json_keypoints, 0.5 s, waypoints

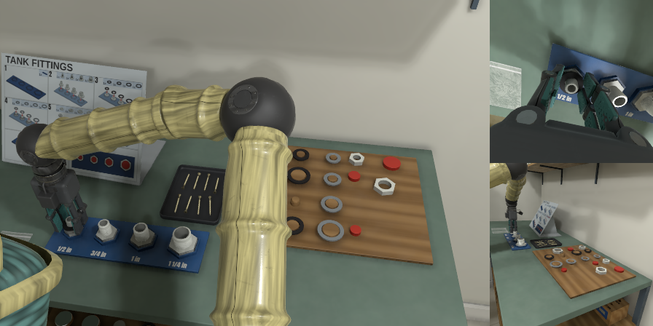R 601 251 50, 0 0 -100, -1 -100 0, 36. Base. Camera -39 -262 869, 73 11 -67, 14 -99 -1
{"arm": {"points": [601.6, 250.3, 170.1, 601.8, 278.8, 50.2, 601.0, 222.3, 50.1]}, "base": [0.0, 0.0, 0.000]}

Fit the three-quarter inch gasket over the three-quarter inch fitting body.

{"arm": {"points": [601.7, 249.9, 163.2, 602.1, 286.0, 43.3, 601.2, 214.4, 43.1]}, "base": [0.1, 0.0, 0.000]}
